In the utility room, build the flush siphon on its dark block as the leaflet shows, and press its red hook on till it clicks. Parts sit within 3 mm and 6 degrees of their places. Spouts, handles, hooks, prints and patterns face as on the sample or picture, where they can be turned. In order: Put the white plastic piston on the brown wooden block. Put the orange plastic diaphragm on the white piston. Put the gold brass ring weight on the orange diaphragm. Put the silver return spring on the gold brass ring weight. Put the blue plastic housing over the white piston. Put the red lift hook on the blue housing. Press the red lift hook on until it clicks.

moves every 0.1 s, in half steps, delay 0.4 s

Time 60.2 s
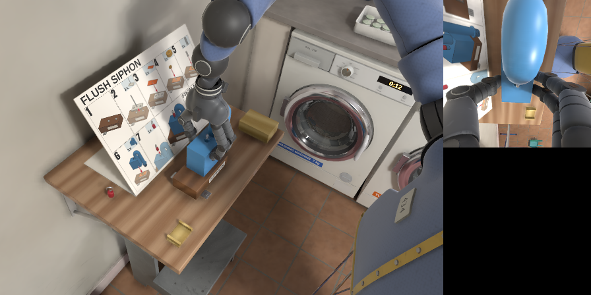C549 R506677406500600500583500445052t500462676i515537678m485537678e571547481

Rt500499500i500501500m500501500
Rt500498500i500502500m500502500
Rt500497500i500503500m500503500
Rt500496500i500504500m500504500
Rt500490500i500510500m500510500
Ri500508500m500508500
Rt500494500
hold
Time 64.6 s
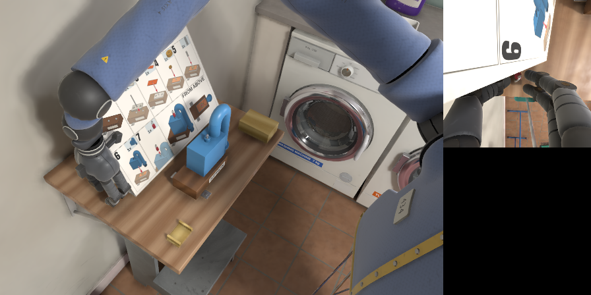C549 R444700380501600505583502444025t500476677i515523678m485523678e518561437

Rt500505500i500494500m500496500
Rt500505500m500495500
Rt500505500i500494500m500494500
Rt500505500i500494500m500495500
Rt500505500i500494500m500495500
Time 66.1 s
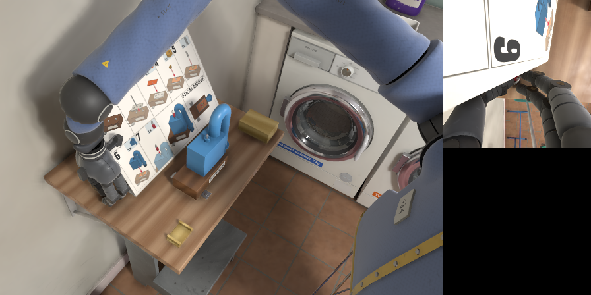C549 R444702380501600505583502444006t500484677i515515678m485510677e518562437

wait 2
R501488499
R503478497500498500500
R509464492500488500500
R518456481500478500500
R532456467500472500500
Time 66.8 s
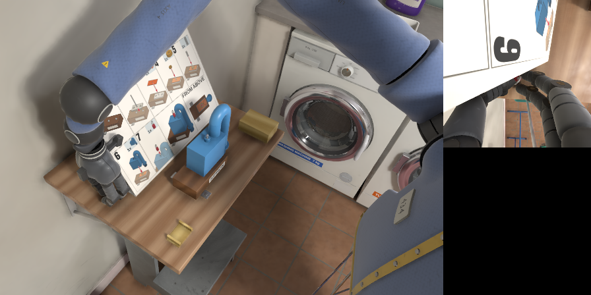C549 R444701380501600505583502444004t500485676i515516678m485508677e518561437

R547462454500468500500e513462488
R554476450501466499500
R553490448501466499500
R543514458499466499500
R531530469499468499500
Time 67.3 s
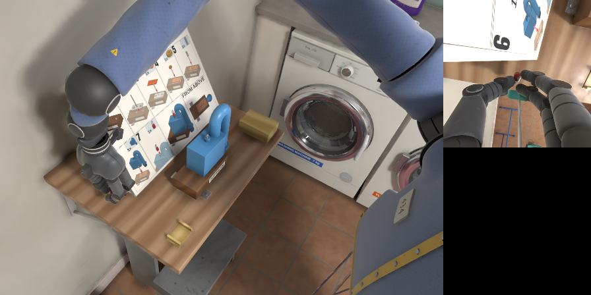C549 R451691374499600505593503462004t500485676i515516678m485508677e522553436

R518534484500476500500
R509526492500486500500
R504514496500492500500
hold
hold
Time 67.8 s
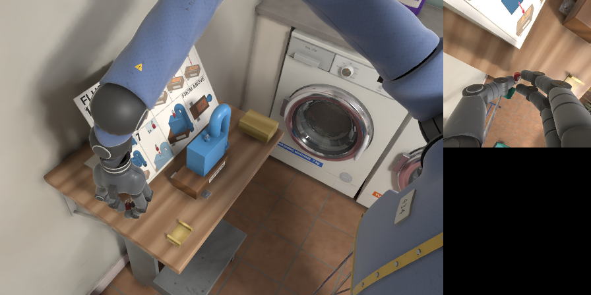C549 R461696365498600505599503490004t500485676i515516678m485508677e521551433

hold
R501506499
R501514499e493510498
R500516497
R500512497t500503499i500495498
R502506496t500501500i500498500
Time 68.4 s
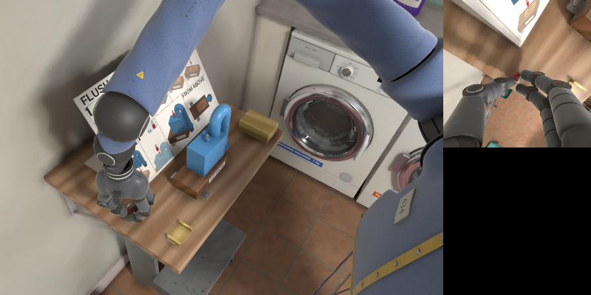C549 R461698365498600505600503494004t500485676i515516678m485508677e520553433

Rt500499500i500501500m500501500
Rt500498500i500502500m500503500
R501498499t500496500i500503500m500504500
Rt500496500i500504500m500505500
Rt500493500i500507500m500512501
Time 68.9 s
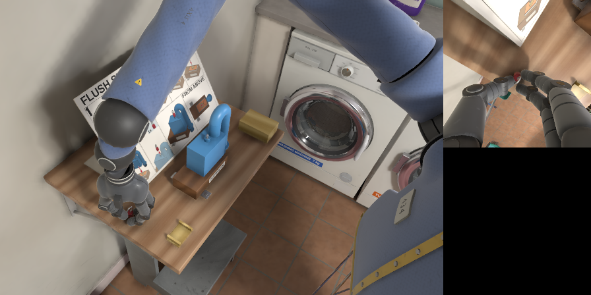C549 R461702365498600505600502494005t500484677i515516679m485508677e519554433

Ri500504499
Rm500509501
hold
Rm500503500
hold
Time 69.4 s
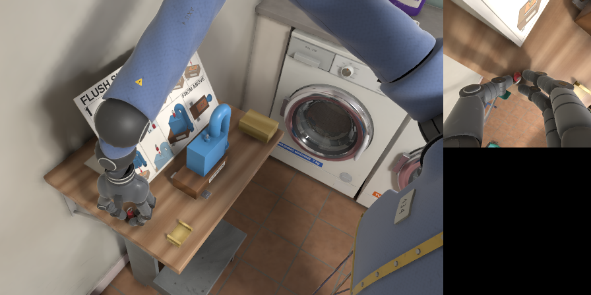C549 R461702365498600505600503494018t500478677i515522679m485516677e519554433

hold
R500484497500508500500
R500470497500518500500
R501470499500528500500
R503476497500534500500
R502480496499536499500e502504509
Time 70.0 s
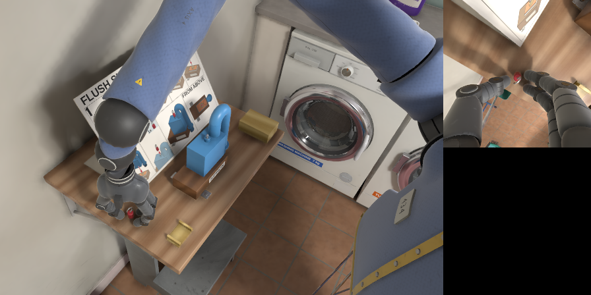C549 R461701365498600505600502493025t500476677i515523678m485523678e519554433

R500480497499538499500e504502507
R500480500500538500500
R501480499500538500500
R502480496500536500500
R500480497500536500500
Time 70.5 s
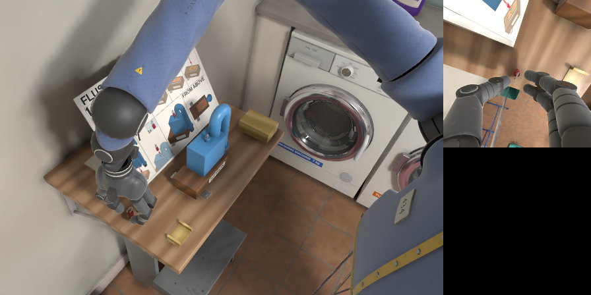C549 R461695365500600504594502465025t500476677i515523678m485523678e521553435

R500480497500538500500
R501478499500538500500
R501480499500538500500e504502510
R500480497499536501500e504500507
R502478496499536501500
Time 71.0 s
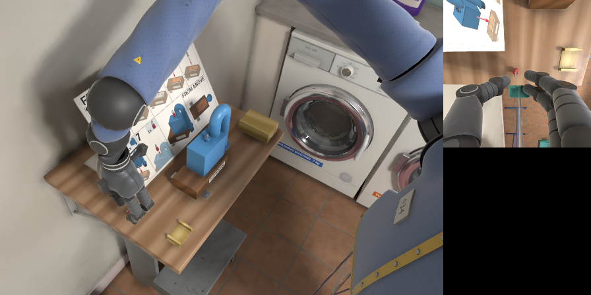C549 R461690365501600504576502435025t500476677i515523678m485523678e522554438

R503478497500538500500
R501482499500538500500
R499482499500536500500
R500482500500536500500
R501484501500538500500
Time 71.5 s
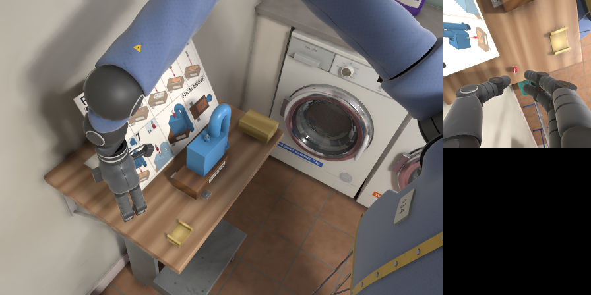C549 R461685365501600502549501413025t500476677i515523678m485523678e524554440

R501486501500538500500e504504510
R501488504501538501500
R500494506501536501500
R500500508499536501500
R500506508499538501500
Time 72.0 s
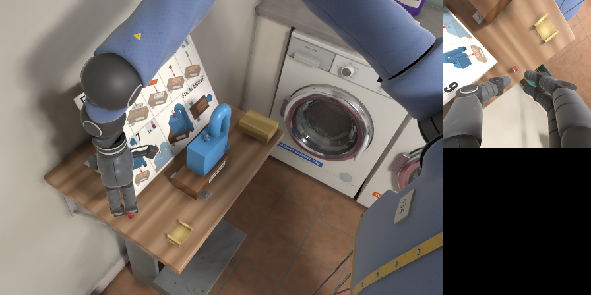C549 R461681365502600501516501401025t500476677i515523678m485523678e525555443

R500510506500538500500
R500512503501538501500e495518507
R500512500501536501500
R501514499500536500500
R501516501500538500500
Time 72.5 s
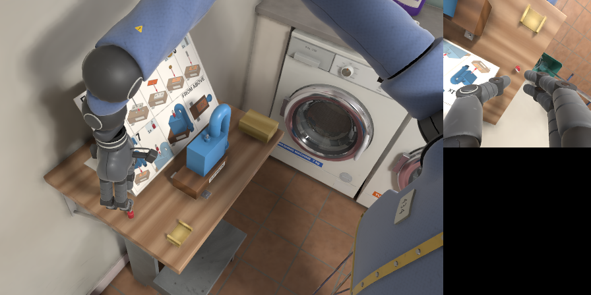C549 R460681368501600500481500402025t500476677i515523678m485523678e525559447

R501516501501538501500
R501514499500536503500
R502516496500536503500e494522505
R502516496501536501500e494518503
R502512496500532500500e494518503
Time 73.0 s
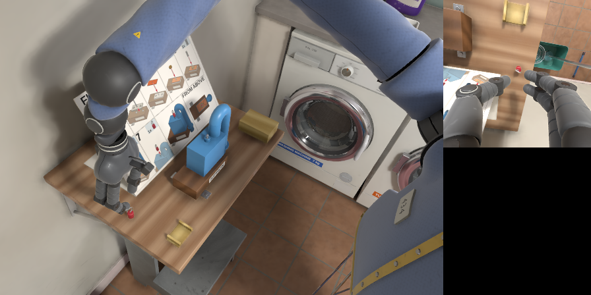C549 R460685369501600500448501414025t500476677i515523678m485523678e524565449

R502510496500526500500
R501504499500516500500
hold
hold
hold
